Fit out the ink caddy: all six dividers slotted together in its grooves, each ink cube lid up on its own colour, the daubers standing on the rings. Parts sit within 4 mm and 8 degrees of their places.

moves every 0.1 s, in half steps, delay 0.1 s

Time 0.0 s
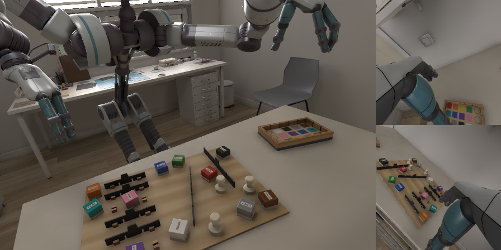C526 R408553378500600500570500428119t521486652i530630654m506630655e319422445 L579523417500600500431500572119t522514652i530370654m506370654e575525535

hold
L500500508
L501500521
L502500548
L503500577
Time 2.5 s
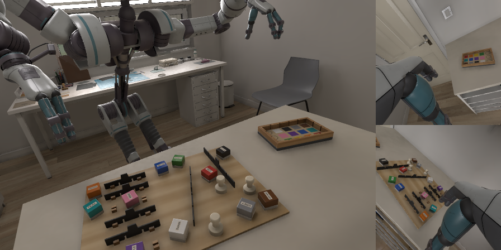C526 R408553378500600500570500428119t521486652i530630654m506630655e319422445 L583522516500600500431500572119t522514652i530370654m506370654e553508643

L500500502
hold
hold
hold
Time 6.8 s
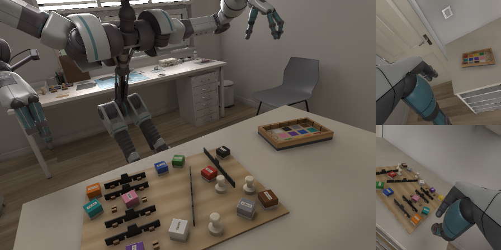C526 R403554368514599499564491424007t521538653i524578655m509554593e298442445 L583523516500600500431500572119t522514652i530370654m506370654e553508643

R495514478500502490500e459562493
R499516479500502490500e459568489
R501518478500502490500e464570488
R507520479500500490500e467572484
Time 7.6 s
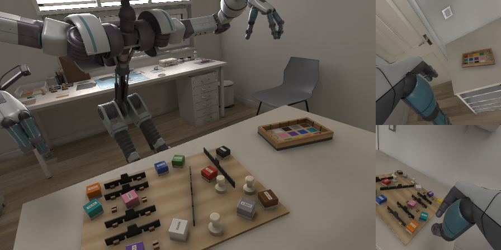C526 R406561361527596500563483424008t521538653i524578655m509554593e286467440 L583522516500600500431500572119t522514652i530370654m506370654e553508643

R533526483500494490500e493580468
R540526484502492490500e498578465
R546524486502492492500e502576462
R552522487500492492500e512570458
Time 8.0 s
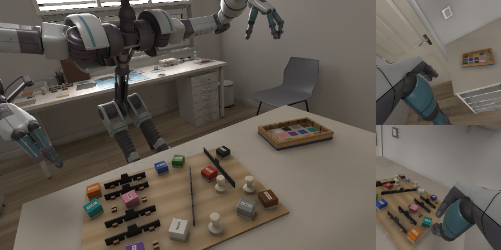C526 R413566358534594503565479427008t521538653i524578655m509554593e284483433 L583523516500600500431500572119t522514652i530370654m506370654e553508643

R556520488497490493500e516568456
R562518489497488493500e521566453
R568516491499488494500e527562451
R570514491499488496500e534552448
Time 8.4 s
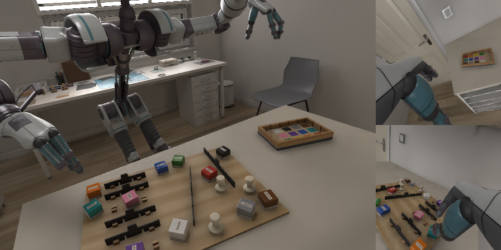C526 R425569355538592505569475432008t521538653i524578655m509554593e287497424 L583522516500600500431500572119t522514652i530370654m506370654e553508643

R573512494497486497500e536550449
R575502494495484497500e540542450
R576502499494484499500e547534447
R576500499494484499500e550526450
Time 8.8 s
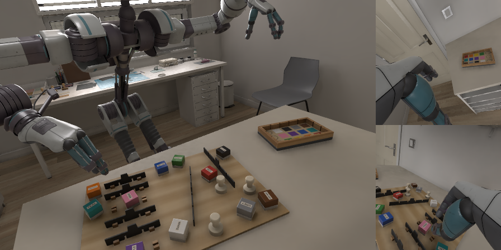C526 R440571354539592507575472440008t521538653i524578655m509554593e295507414 L583523516500600500431500572119t522514652i530370654m506370654e553508643

R578494499492484498500
R578492499492484500500
R576490501491484502500e554512451
R573486502489484502500e556502453
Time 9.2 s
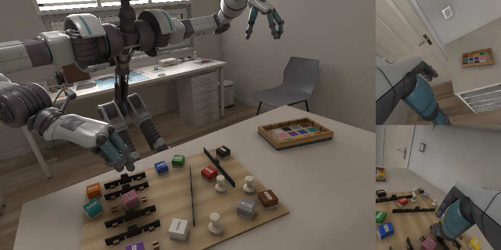C526 R456570354538592507582470451008t521538653i524578655m509554593e305512403 L583523516500600500431500572119t522514652i530370654m506370654e553508643

R571482502489486502500e555492457
R567484505489486504500e554486459
R563482502489486504500e553482463
R559482503490486506500e555482465
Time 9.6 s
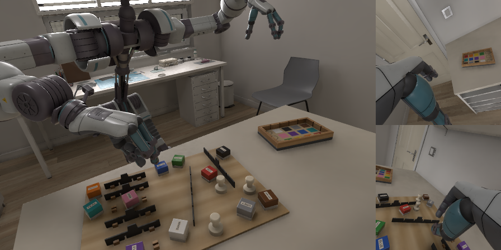C526 R470567355535593504587469462008t521538653i524578655m509554593e317511394 L583523516500600500431500572119t522514652i530370654m506370654e553508643

R552484504492486508500e552480469
R547484502492488508500e554476471
R543486501494490509500e546476476
R536488502495492511500e546472478
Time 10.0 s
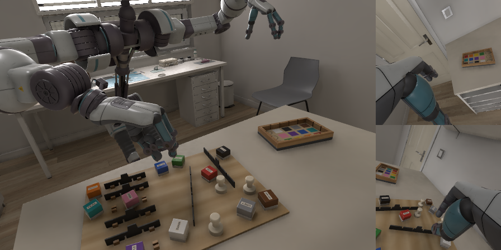C526 R480564355530595502592471472008t521538653i524578655m509554593e328507388 L583523516500600500431500572119t522514652i530370654m506370654e553508643

R532490503495492511500e544470479
R526490502495492511500e541468483
R520494500497494514500e540470488
R518492500499494512500e535466489
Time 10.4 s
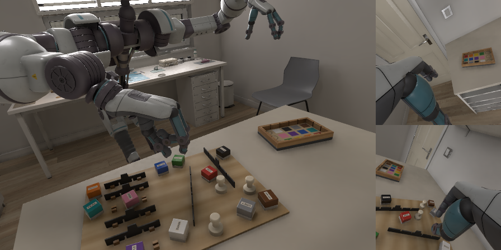C526 R486561355521598501595479479008t521538653i524578655m509554593e339500383 L583522516500600500431500572119t522514652i530370654m506370654e553507643

R515494499499496512500e533468491
R511492498499496512500e530470492
R508492500497496512500e528472494
R506494499498496510500e524478495
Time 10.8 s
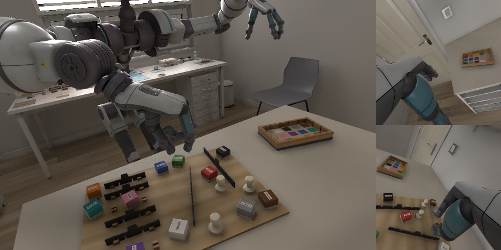C526 R488560355514599501597487481008t521538653i524578655m509554593e343495382 L583522516500600500431500572119t522514652i530370654m506370654e553508643

R504494499500498508500
R504496499501498506500e515486497
R502496498e513484499
R502496500499500504500
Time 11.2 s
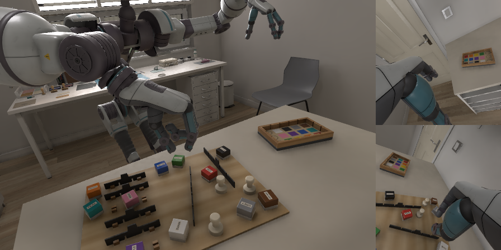C526 R489560355509600500598491483008t521538653i524578655m509554593e347492381 L583523516500600500431500572119t522514652i530370654m506370654e553508643

R500496500499500504500 L500500500
hold
hold
hold
R500512500
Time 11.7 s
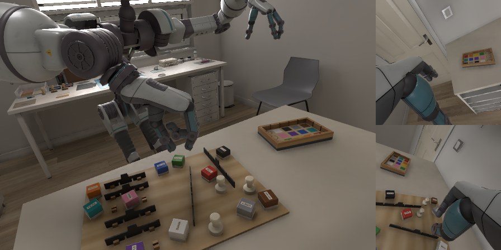C526 R489559355507600500598493483008t521538653i524578655m509554593e349490381 L583523516500600500431500572119t522514652i530370654m506370654e553508643

R500524500
R500548500
R500566500e507514495
R500580500
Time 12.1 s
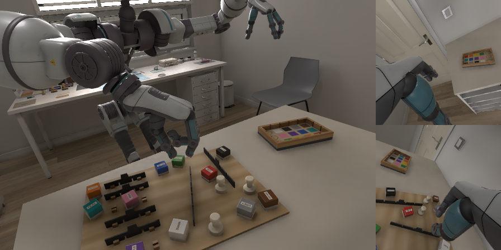C526 R489568355507600500598493483008t521538653i524578655m509554593e350492380 L583523516500600500431500572119t522514652i530370654m506370654e553508643

R500576500
R500558502
R500536502
R500516500
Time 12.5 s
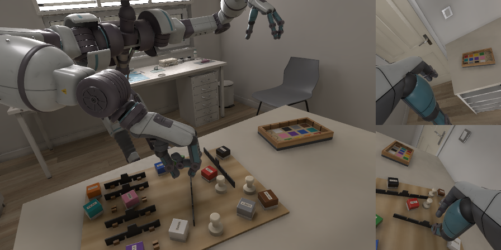C526 R489579355507600500598493483008t521538653i524578655m509554593e351495379 L583523516500600500431500572119t522514652i530370654m506370654e553508643

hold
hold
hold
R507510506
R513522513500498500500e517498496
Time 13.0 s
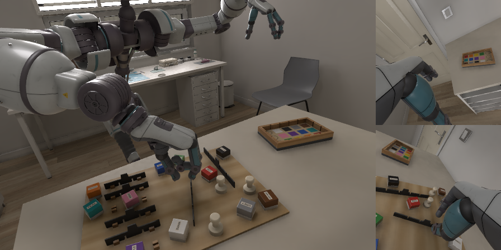C526 R489580355507600500598493483008t521538653i524578655m509554593e352496379 L583523516500600500431500572119t522514652i530370654m506370654e553508643

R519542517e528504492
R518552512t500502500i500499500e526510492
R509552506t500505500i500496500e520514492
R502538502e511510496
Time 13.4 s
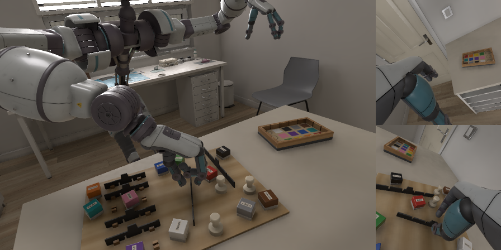C526 R493590358507600500599493484005t522540653i524577655m509554593e357498377 L583523516500600500431500572119t522514652i530370654m506370654e553508643

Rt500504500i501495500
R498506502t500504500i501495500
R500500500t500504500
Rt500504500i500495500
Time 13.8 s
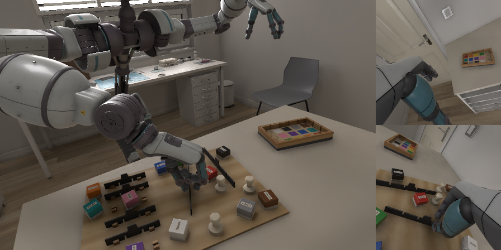C526 R492592358507600500598493484000t522544653i524571655m508554593e357498377 L582522516500600500431500572119t522514652i530370654m506370654e553508643

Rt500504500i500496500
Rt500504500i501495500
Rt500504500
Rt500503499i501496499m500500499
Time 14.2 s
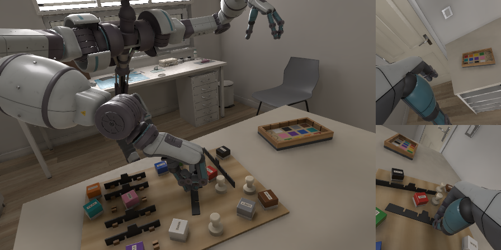C526 R492593358507600500598493484000t522549653i525567655m508554593e358498377 L583523516500600500431500572119t522514652i530370654m506370654e553508643

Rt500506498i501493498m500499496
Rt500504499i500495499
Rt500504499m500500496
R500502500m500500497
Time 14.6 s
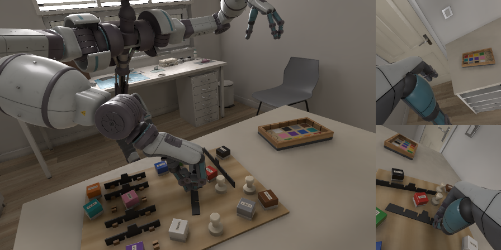C526 R492593358507600500598493484000t522549653i525566655m509554590e358498377 L583523516500600500431500572119t522514652i530370654m506370654e553508643

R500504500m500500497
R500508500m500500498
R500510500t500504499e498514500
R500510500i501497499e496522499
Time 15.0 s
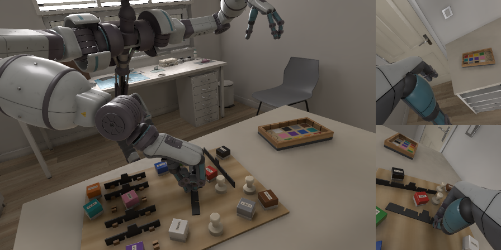C526 R492594358507600500598493484000t521549653i525565655m509554586e358499377 L583523516500600500431500572119t522514652i530370654m506370654e553508643

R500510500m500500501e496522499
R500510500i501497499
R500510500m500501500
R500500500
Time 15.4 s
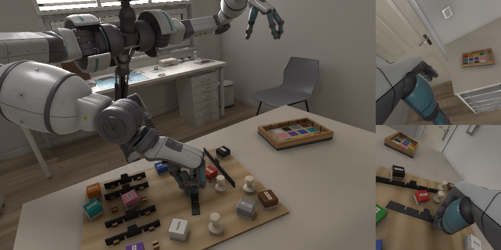C526 R492596358507600500598493484000t521549654i525565655m509554587e357502377 L583522516500600500431500572119t522514652i530370654m506370654e553509643

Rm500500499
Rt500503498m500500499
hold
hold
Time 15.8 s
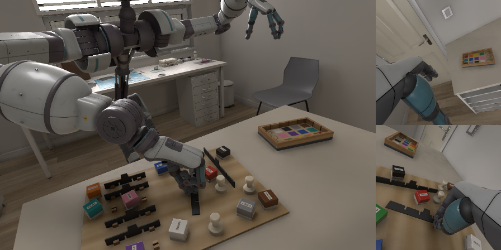C526 R492596358507600500598493484000t521549653i525566655m509555586e357503377 L583523516500600500431500572119t522514652i530370654m506370654e553509643

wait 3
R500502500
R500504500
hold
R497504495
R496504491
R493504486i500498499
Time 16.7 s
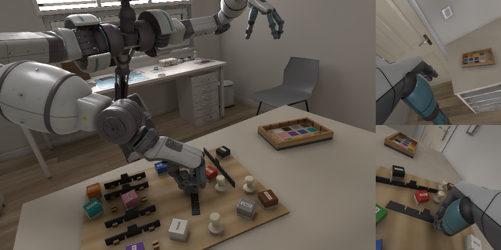C526 R492596358507600500598493484000t521549653i526565655m509555585e357503377 L583523516500600500431500572119t522514652i530370654m506370654e553509643

R491504484
R489504483
R489504483t500503499
R489504485
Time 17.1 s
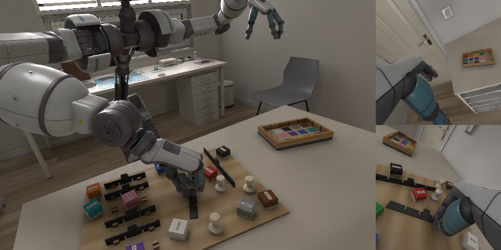C526 R491596355507600500598493484000t521549653i525566655m509555585e356503377 L583523516500600500431500572119t522514652i530370654m506370654e553509643

R487504487
R484504490
R483504494
R482504498
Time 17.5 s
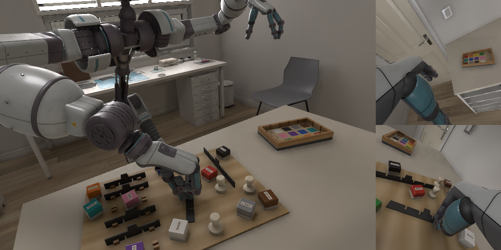C526 R489596353507600500598493484000t521549652i525566655m509555585e354504377 L583523516500600500431500572119t522514652i530370654m506370654e553509643

R484504500
R487504501
hold
hold
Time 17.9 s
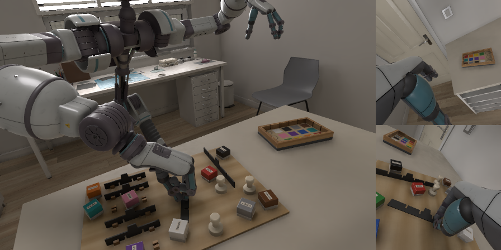C526 R486596353508600500598493484000t521549652i525566655m509555585e351505378 L583523516500600500431500572119t522514652i530370654m506370654e553509643

hold
hold
R500490500
R500474500
R500446498
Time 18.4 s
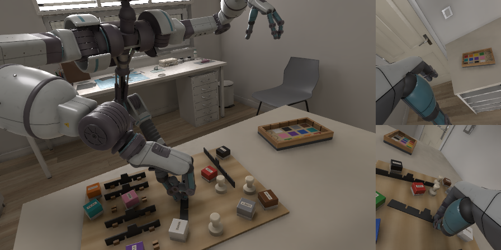C526 R486593353507600500598493484000t521549652i525566655m509555585e350504378 L583523516500600500431500572119t522514652i530370654m506370654e553509643

R500430500
R500434500e489476504
R500456500
R502480500
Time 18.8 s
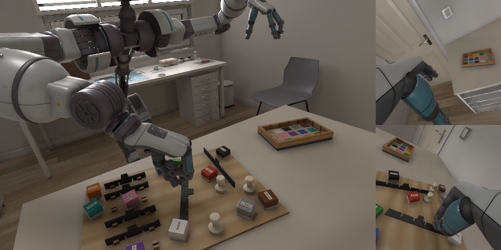C526 R486582353507600500598493484000t521549652i525566655m509555585e348501379 L582522516500600500431500572119t522514652i530370654m506370654e553509643

hold
R500500500
hold
hold
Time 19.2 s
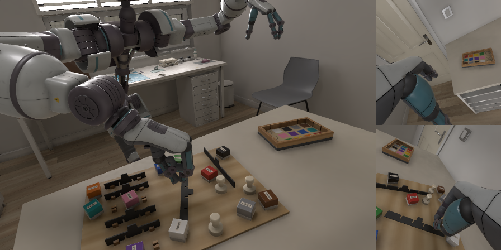C526 R486581353507600500599493484000t521549652i525566655m509555585e348500379 L583523516500600500431500572119t522514652i530370654m506370654e553509643

Rt500501500i500501501
Rt500490502i499518503m500500501
Rt499467504i497533503m500500504
Rt500451502i497549499m500500506
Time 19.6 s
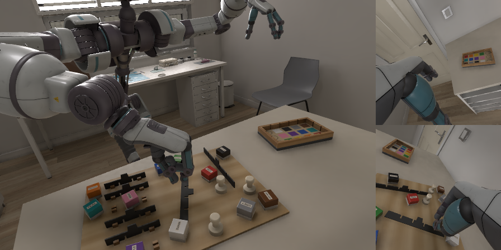C526 R486581353507600500599493484010t521538655i524583658m509555587e348500380 L583523516500600500431500572119t522514652i530370654m506370654e553509643

Rt501451498i498545496m500500506
Rt501468496i499530495
Rt500482496i500515496
hold
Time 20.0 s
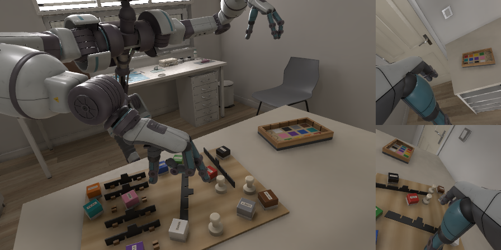C526 R486581353507600500599493484080t522490653i522628653m509554593e348500380 L583523516500600500431500572119t522514652i530370654m506370654e553509643

Rt500497499
R500504500500498500500t500506501i500497501
R501508504500494500500t500510501i499494501
R504516511500488502500t500512501i500491501
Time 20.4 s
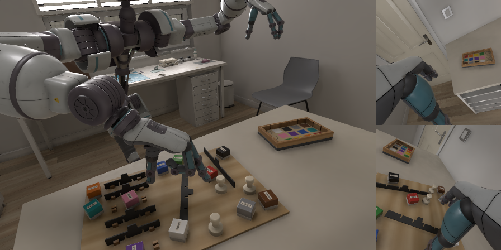C526 R486581353507600500599493486077t521492653i522624655m509555593e348501379 L583523516500600500431500572119t522514652i530370654m506370654e553509643

R507526516499482504500t500511500i500490500
R509528516499480504500t500510500i500494498
R507522514500484502500t500510500i500497498
R504512509500490500500t500510500i500496499
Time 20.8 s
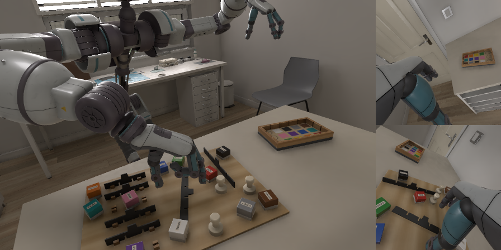C526 R487586356505600500600495497059t522504653i522612655m509555593e351502378 L583523516500600500431500572119t522514652i530370654m506370654e553509643

Rt500510495i500493500
Rt502511487i500490496
Rt502510484i501490490
Rt502506487i502491485
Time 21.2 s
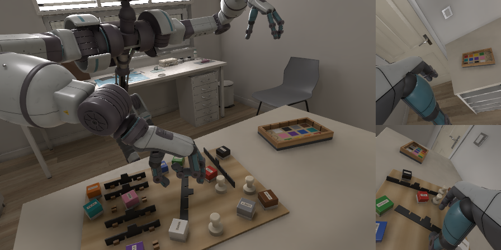C526 R487587357505600501600495500037t523520641i522600650m509555593e351503378 L583522516500600500431500572119t522514652i530370654m506370654e553509643

Rt501506492i503492485
Rt500507496i502491491
Rt500505497i499500502
Rt500504499i499501505m500500496
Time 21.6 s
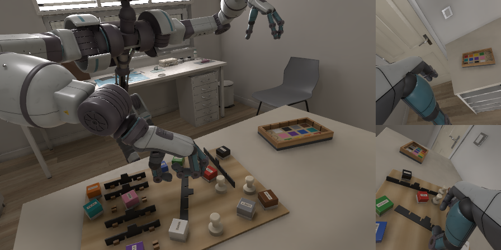C526 R487587357505600501600495500025t524527634i525590636m509555593e351503378 L583523516500600500431500572119t522514652i530370654m506370654e553509643

Rt500498500i500499498m500500501
Rt500500501i501498495m500500501
hold
Rt500501500i500498499
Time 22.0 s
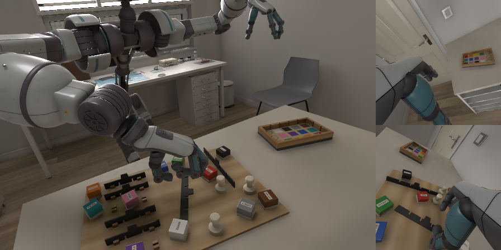C526 R487587357505600501600495500024t524528634i525590635m509555593e351503378 L583523516500600500431500572119t522514652i530370654m506370654e553509643

hold
Rt500502499i500495499m500500497
Rt500499500i500499500m500500501
R500502500t501500500m500500501
R502514502t500499500
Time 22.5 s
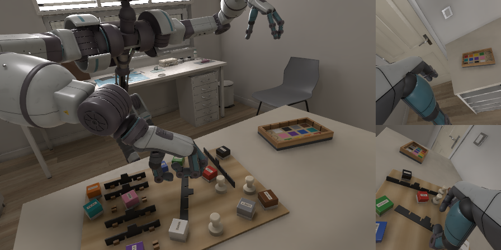C526 R487587357505600501600495500022t524528633i525587635m509554593e351503378 L583523516500600500431500572119t522514652i530370654m506370654e553509643

R505528507
R509546514e515508495
R511558517e520510494
R510554512498500502500e520512494
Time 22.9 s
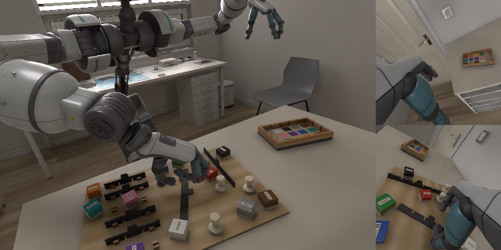C526 R489595359505600501600495500022t524528633i525588635m509555593e354505377 L583523516500600500431500572119t522514652i530370654m506370654e553509643

R505540505e513508497
R502518500
hold
R498504502
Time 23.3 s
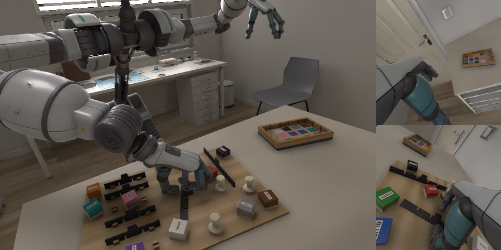C526 R490600360504600500600496500022t524528633i525588635m509555593e356506377 L583522516500600500431500572119t522514652i530370654m506370654e553508643

R500500500
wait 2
R500502500
R500504500
R500508500
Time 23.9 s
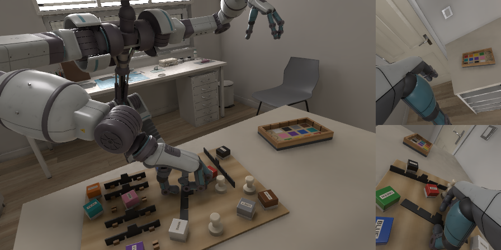C526 R489600360504600500600496500022t524528633i525588635m509555593e356506377 L583523516500600500431500572119t522514652i530370654m506370654e553508643

R500508500
R500508500
R500500500t500501501
hold
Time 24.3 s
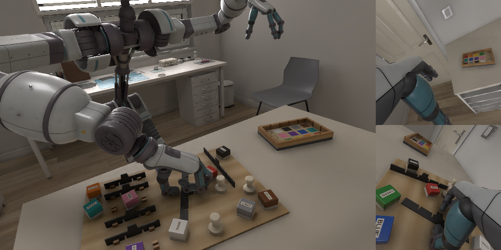C526 R489601360504600500600496500022t524528633i525588635m509555593e357507377 L583522516500600500431500572119t522514652i530370654m506370654e553508643

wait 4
Rt500502500i500498500
R500502500500500498500t500505500i501495500
hold
Ri501495500
